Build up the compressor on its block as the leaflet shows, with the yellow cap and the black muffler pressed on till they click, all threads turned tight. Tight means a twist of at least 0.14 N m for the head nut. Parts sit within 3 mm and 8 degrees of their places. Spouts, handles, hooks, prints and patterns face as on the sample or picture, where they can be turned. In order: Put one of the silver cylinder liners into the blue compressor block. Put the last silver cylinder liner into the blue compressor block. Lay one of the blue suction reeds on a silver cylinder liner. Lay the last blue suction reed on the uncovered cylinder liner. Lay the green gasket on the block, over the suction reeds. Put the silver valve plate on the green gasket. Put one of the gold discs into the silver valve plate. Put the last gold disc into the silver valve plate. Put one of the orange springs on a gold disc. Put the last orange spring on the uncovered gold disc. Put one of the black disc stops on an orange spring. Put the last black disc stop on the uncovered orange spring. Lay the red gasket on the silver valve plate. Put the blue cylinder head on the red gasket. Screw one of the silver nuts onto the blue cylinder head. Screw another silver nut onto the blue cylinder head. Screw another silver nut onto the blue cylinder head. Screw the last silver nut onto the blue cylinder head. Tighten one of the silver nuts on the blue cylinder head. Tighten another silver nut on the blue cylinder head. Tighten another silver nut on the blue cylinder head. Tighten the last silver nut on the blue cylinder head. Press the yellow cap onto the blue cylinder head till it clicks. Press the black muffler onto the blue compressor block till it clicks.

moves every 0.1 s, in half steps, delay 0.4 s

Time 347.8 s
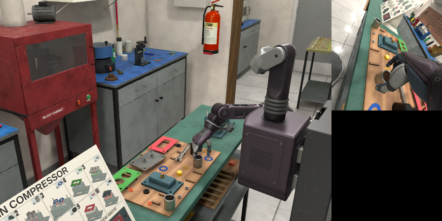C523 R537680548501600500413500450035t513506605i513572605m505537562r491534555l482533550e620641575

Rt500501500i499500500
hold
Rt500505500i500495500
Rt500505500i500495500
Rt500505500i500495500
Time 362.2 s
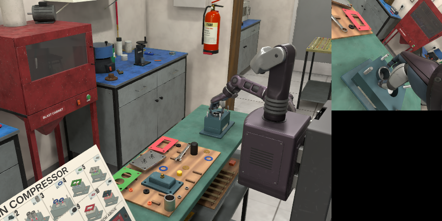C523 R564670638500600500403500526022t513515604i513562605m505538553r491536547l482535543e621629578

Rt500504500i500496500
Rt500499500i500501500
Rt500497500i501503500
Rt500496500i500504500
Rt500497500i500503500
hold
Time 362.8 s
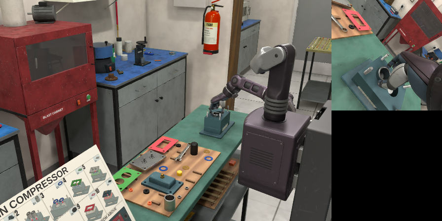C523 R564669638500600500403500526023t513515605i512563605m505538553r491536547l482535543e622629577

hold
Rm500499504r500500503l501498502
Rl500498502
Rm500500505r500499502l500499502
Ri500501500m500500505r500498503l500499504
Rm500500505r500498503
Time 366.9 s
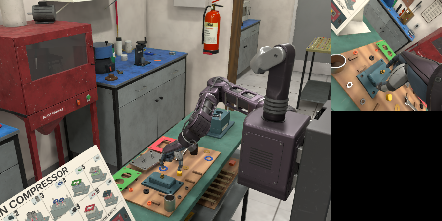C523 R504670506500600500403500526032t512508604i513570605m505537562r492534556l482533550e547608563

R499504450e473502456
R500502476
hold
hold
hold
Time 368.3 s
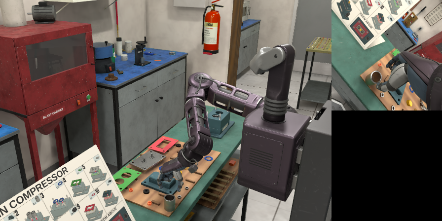C523 R503671484500600500403500526032t512508604i513570605m505537562r492534556l482533550e531600540

hold
R500502498
R502518498
R502536496
R502542496
R502536496
R502530498
R500524498
R500514500
hold
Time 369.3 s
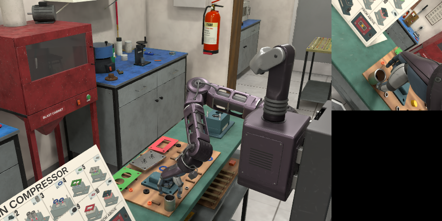C523 R503679484500600500404500526032t512508604i513570605m505537562r492534556l482533550e529606539

hold
Rt500505500i500495500
hold
Rt500505500i500495500
Rt500504500i500495500
Rt500504500i500495500
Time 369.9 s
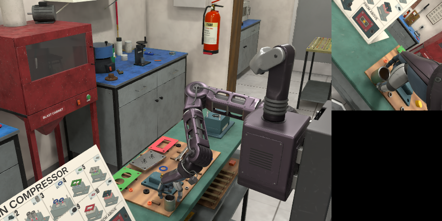C523 R503682484500600500403500526032t512508604i513570605m505537562r492534556l482533550e528608539

Rt500504500i500495500
Rt500501500i500498500
Rt500505499i500494499r500500499l500500499
Rt500510498i501490498m500500497r500500497l501500498
hold
Rt501510498i502489498l501500498
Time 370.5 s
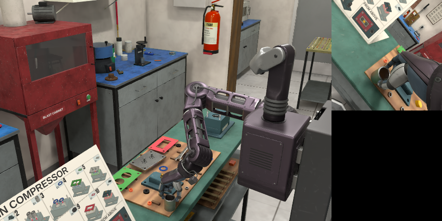C523 R503682484500600500403500526022t513515604i512563605m505537562r492534555l482533550e528608539

Rm500500497r500500498l501500498
Rr500500498
Rm500500497r500500498l500500498
hold
Ri500490498m500500498r500500498l500500498
R500488500
R500466502t501510499m500500498r500500498l500501498
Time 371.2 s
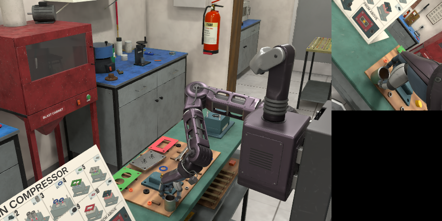C523 R503682484500600500403500526021t513515604i513562605m505537557r492534551l483533546e528608539

R501450522e522452523
R506450554502502500500e536424532
R508456584500504500500m500501499r500501499l500501499e557404544
R509460602500506500500e572420559
R509464610500506500500e585446576
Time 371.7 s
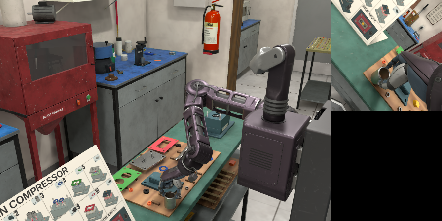C523 R503676485500600500403500526021t513515604i512562605m505537554r492534549l482534544e530604541

R510468614500506500500e594478586
R508474616500506500500r499501499l500501500e602490585
R508478616500506500500
R508480616502508500500
R510482614502508500500
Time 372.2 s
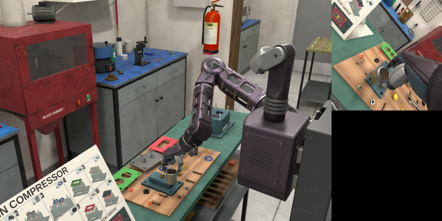C523 R505667510500600500405500530022t513515605i512562605m505538553r492534548l482534543e549588557

R508482614502506500500e597518548
R508484614500506500500e595532544
R512484615500506500500e593540538
R516484615502506500500e586538528
R522482613502506500500e579532519
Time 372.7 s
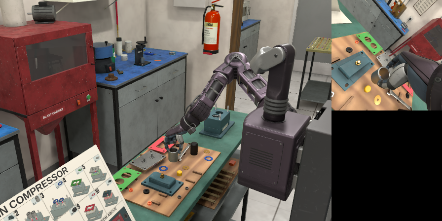C523 R507662540500600500407500536022t513515605i512562605m505538553r491535547l482535543e574589573

R528482612502506500500e579536515
R533482610502506500500
R541482607502506500500
R547480603
R555482599500504500500
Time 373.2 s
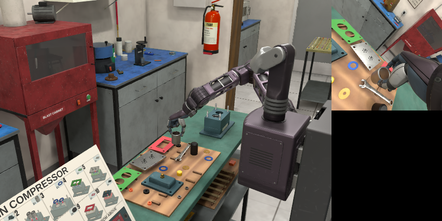C523 R512659569500600500409500541022t513515605i512562605m505538553r491535547l482535543e596598580

R561482596
R568482594502504500500e556518492
R572482589t500510498i502490498r500501500e551516491
R574482587502504500500e549516489
R576482585e538518491
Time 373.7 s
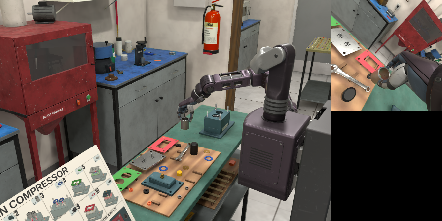C523 R524655596500600499410500544022t513515605i512562605m505538553r491535547l482535543e612604580

R576482585e530512492
R576484585502502500500
R576486585502504500500
R576494585
R576506585500504498500
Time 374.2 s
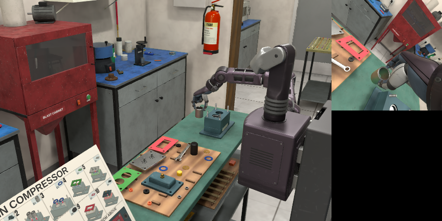C523 R543651618500600500411500546022t512515604i513562605m505538553r491536547l482535543e623608577

R572522579
R561536568
R548540553502502500500
R528534532
R513522513
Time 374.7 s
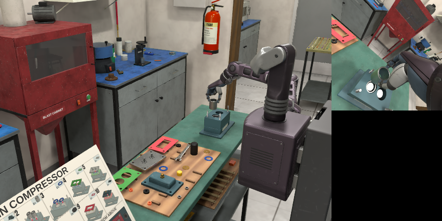C523 R562651640500600499413500549022t512515604i513562605m505538553r491536547l482535543e623610577

R504508502
hold
hold
R500498496
hold
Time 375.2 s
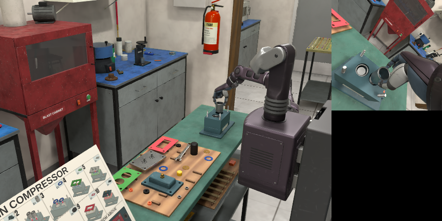C523 R569659648499600500413500549022t512515604i513562605m505538553r491536547l482535543e619612579

Rt502511498
hold
R500496494
hold
hold
hold
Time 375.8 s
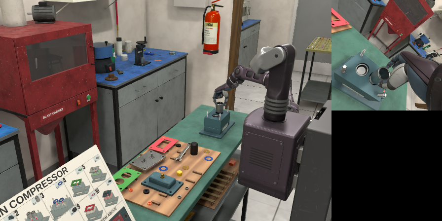C523 R569659648500600500413500549022t512515604i513562605m505538553r491536547l482535543e620612579

hold
hold
hold
hold
hold
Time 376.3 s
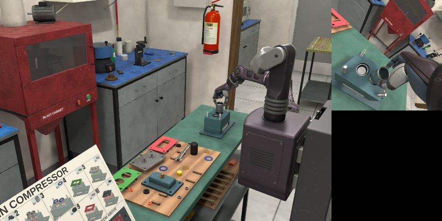C523 R569659648500600500413500550022t513515604i513562605m505538553r491536547l482535543e620612579

R500500496
R500504496
R500508498
R500510498500500498500
R500510498
R502510496
R502508496
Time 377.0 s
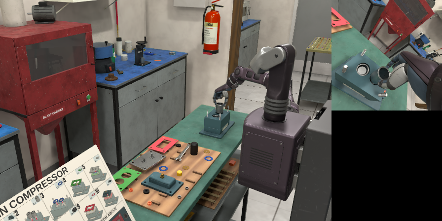C523 R569660648500600500413500549022t513515604i513562605m505538553r491536547l482535543e620613579

R500508496
R500508496
R500510496
R500510496
R500510498
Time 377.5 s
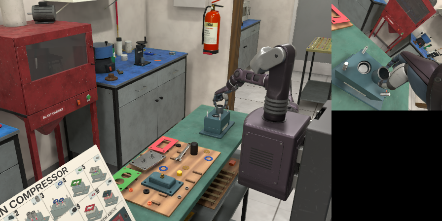C523 R570663648500600500413500549022t513515604i513562605m505538553r491536547l482535543e619613579

R500508498
R500510496
R500510496
R500510496
R500508496
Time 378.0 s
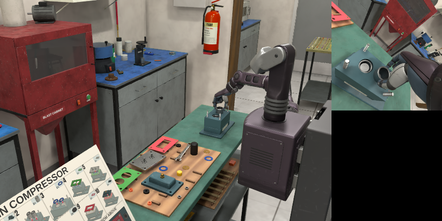C523 R570667648501600500413501549022t513516604i513562605m505538553r491536547l482535543e619614579

R500508496
R500508496
R500496496
hold
hold
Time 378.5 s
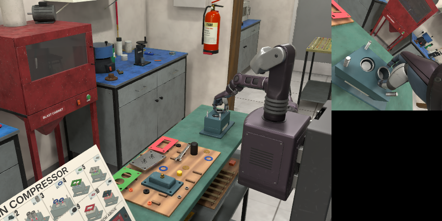C523 R570670648500600500413500549022t513516604i513562605m505538553r491536547l482535543e619615579

hold
hold
hold
R500498498t501509499i500491499
Rt500504500i500496500
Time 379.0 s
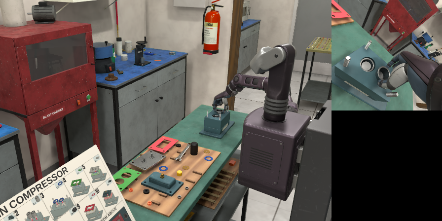C523 R570669648500600500413500549022t513516604i513562605m505538553r491536547l482535543e619615579

R500498496t500499500i500501500
Rt500498500i501503500
Rt500496500i501504500
Rm500499502r500500501l500500501
Ri500502500m500499504r500498503l500498502
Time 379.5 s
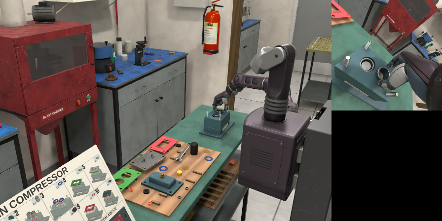C523 R570669648500600500413500549023t513515605i513563606m505538553r491536547l482535543e619615579

Rt500499500m500499504
Rm500500503l501499502
Rm500500503r500500502l501499502
Rm500500502l501500501
Rl500500501
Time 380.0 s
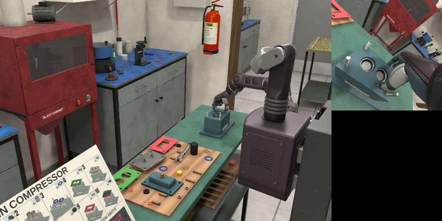C523 R570669648500600500413500549028t513511605i513566605m505537556r491534549l481534545e619615579

Rr500500501l500500501
hold
R500492498
R500476496
R500464496m500500501r500500501l500500501
R500462496i499501500m500500502r500500502
R500470496m500500503l500500501
R500482498r500500502l501500501
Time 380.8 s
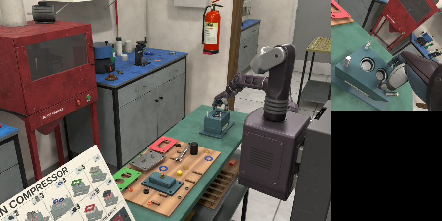C523 R570669648500600500413501549028t513511605i513567605m505537559r491534552l482533547e619615579

Rl501500501
hold
Rr500500501l500500501
hold
Rt500499500i500502500
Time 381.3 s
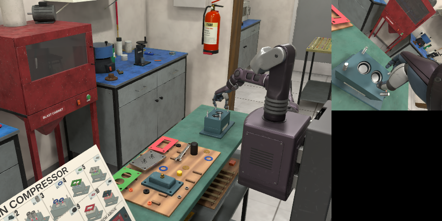C523 R570662648500600500413500549028t513511605i512567605m505537562r492534554l482533548e620613579

Rt500494501i500508501
Rt500486500i500515500
Rt500482499i501518498
Rt500484498i501514498
hold
Ri500502499
hold
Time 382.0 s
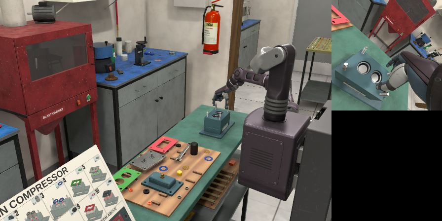C523 R570662648500600500413500549038t513505605i512575606m505537562r492534555l482533550e620613579

Rt500502501i500498501
R495484492t500509500i499492497
R491466485500496500500t500511497i500488491
R473466462500484500500t500512494i500488488
R456482437500472500500i500492488
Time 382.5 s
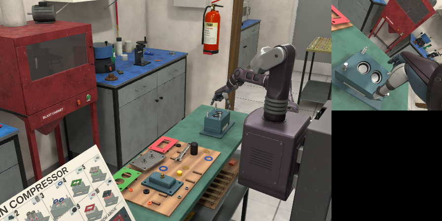C523 R570662648500600500413500549059t513489603i513586605m505537562r492534555l482533550e620613579

R442498418500464500500i500497494
R436502412500462500500
R436508408500460500500t499495490
R434512406500460502500t499499489e498498500
R441522404500460502500t499502493e496498502
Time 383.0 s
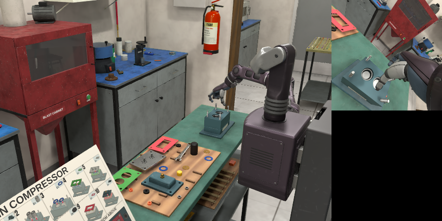C523 R563657640500600500407500538030t517510604i513569593m505537562r492534555l482533550e623613578

R451530401498460500500t500504495
R471536396498462500500t500501501i500497499
R487534391498464500500t500499501i500499500
R500532388500466500500t500500499
R504532385500466500500t499502497i500501500
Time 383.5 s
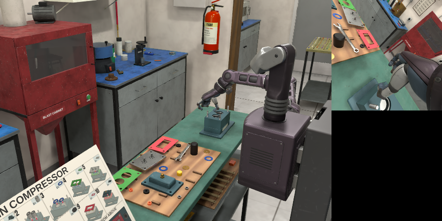C523 R548661617500600501400500504033t513507594i513569592m505537562r492534555l482533550e623613578

R504534387498466500500t500502497
R502538388498464500500
R503546398498468500500
R502556410498472500500
R501552432498480500500
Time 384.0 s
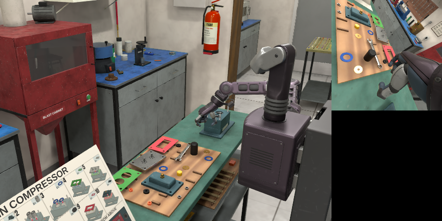C523 R546669590500600501403500474031t513509592i513568591m505537562r492534555l482533550e629616575

R501540452500486500500
R500524474500492500500
hold
hold
hold
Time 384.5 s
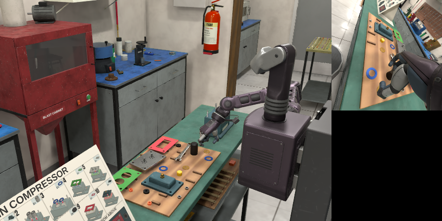C523 R546681568500600500412500452030t513510591i513569591m505537562r492534555l482533550e628618576

hold
hold
R498498500
hold
hold
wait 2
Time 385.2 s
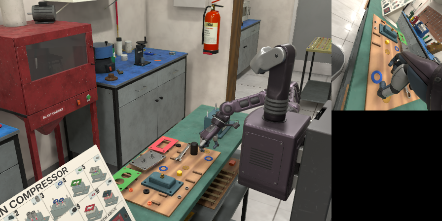C523 R546683566500600500413500450030t513510591i513569591m505537562r492534555l482533550e628619576

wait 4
R500506498500492500500
R500510498500484500500e488496507
R500514498500480500500e483496509
R500516498500478500500e481498509
R500520498500476500500e478502507
R500522498500476500500
R500526498500482498500
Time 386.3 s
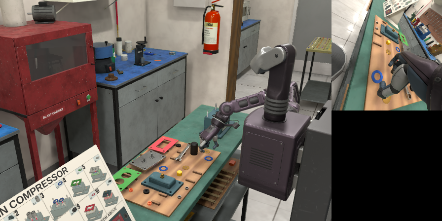C523 R546684567500600500417500444030t513510591i513569591m505537562r492534555l482533550e626618577

R500528498500488498500
R500528498
R500526498502498500500
R500516498
hold
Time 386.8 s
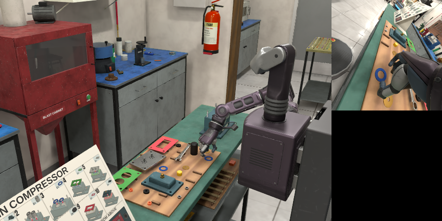C523 R546690567500600500428500430030t513510591i513569591m505537562r492534555l482533550e620619579

Rt500505500i500495501
hold
hold
Rt501504500i501495501
hold
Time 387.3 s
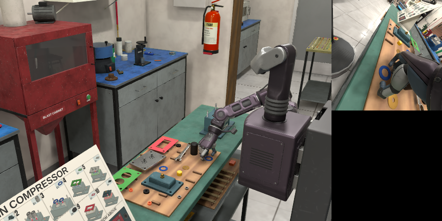C523 R546694567500600501430501429030t513510591i513569591m505537562r492534555l482533550e619620579

Ri501495500
Rt500502500i500495500
hold
Rt500499500i500500501
R500504498500500500500t500500499i500498500r500500499
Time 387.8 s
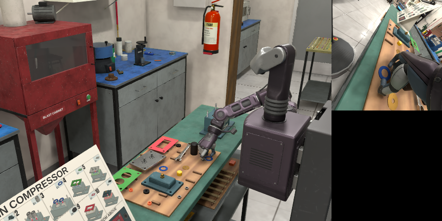C523 R546694566500600500430500429022t514516591i514564591m505537562r492534555l482533550e619620579

Rt500502499i500496499m500500497r500500497l500500498
Rl501500498
Rt500504500i500496500
Rt500503500m500500497r500500498l501501498
Rr500500498l500500498
Rm500500497r500500498l500500498
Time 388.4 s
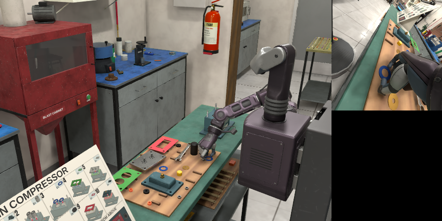C523 R546694566500600500430500429020t514516590i514561590m505537561r492534554l482533549e619620579

hold
R502500500m500500498r500501498l500501498
R502482500
R502460506500504500500t501504499i501494499m500501498
R506444530500514500500i501495499r500501499
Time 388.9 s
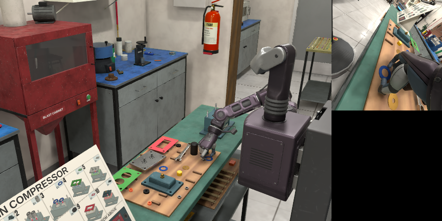C523 R546694566500600500430500429020t513516590i514561591m505537556r492534551l482533546e619620579

R514444555500524500500t500502499i500497499m500500501
R519448579500534498500r500500501l500500501
R522454589500538500500m500499502
R522454595500540500500
R522456593500540500500
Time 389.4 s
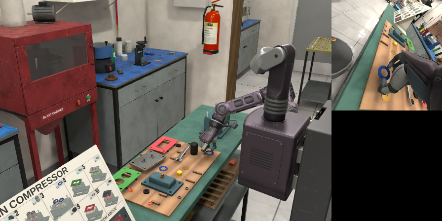C523 R548685572500600500424500435020t514517591i514561592m505538554r492535549l482534544e625618577

R520454595502542500500i501495499
R520454595502542498500t500503499
R522454593500540498500r500500499
R522454595500540500500t500504499i501494498m500501499l500500499
R522458595502540500500
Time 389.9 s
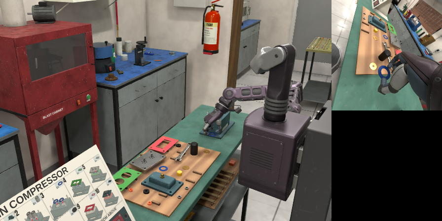C523 R554673596499600500406499465019t514517591i514561592m505537556r492535550l482534545e631618575

R522464593502540500500m500501498r500501499
R520474593502540500500m500500499
R520490591502540500500
R517520575502534498500
R514548555502524498500
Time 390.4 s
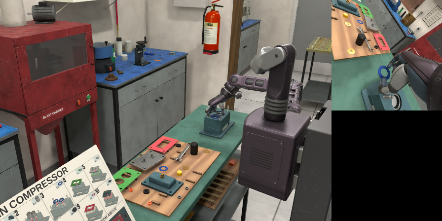C523 R560662620500600499400500500020t514517591i514561592m505538555r492535549l482534544e629616576

R506554532502514498500
R501542514502506500500
R500522502
hold
hold
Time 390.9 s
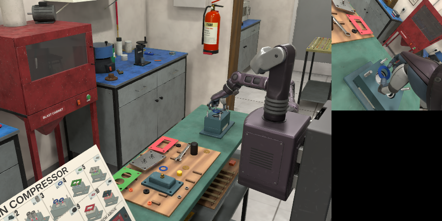C523 R564668637500600499403500525020t514517591i514561592m505538554r492536549l482534544e622617578

hold
hold
hold
R500498496
hold
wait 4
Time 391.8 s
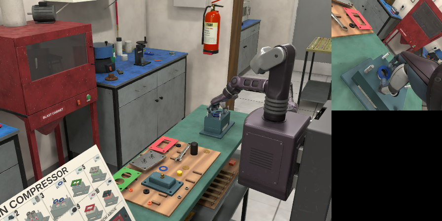C523 R564671638500600500403500525020t514517591i514561592m505538554r492536549l482534544e621618578

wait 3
R500500496
R500504498500502500500
R500508500t500503499i501495498
R500506500t500501500i500498499
Rt500499500i500501500
Rt500497500i500503500
Rt499495500i499506500
Ri499506500m500499503r500500501l500500501
Rm500500505l500500503
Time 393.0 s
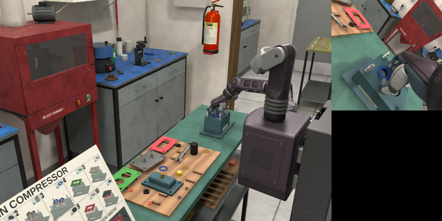C523 R564673638500600500403500526020t514517591i514561592m505538554r492536549l482534544e621618579

Rm500499506r500498504
Rm500500505r500499503l500500503
Rl501498503
Rr500500502l501499503
Rl501499502
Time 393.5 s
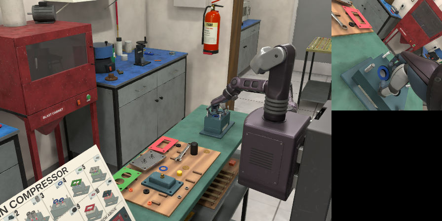C523 R564673638500600500403500526028t513512591i513567592m505537558r492536549l481534546e621618578

Rr500500502
hold
R500488496r500500501
R498466496
R489448485500496500500t500498500i500502500r500499501
R473442464500490500500
R458456439500486500500
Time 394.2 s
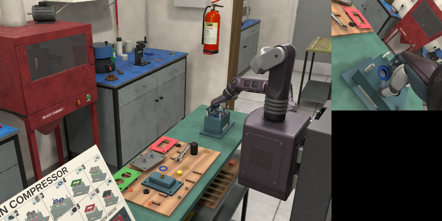C523 R564672638500600500403500526028t513512591i513567592m505537562r492535554l482533550e621618578

R442480418500482500500
R434502408500478500500
R431516404500476500500
R431522404500476500500
R431526404498478500500e480498505
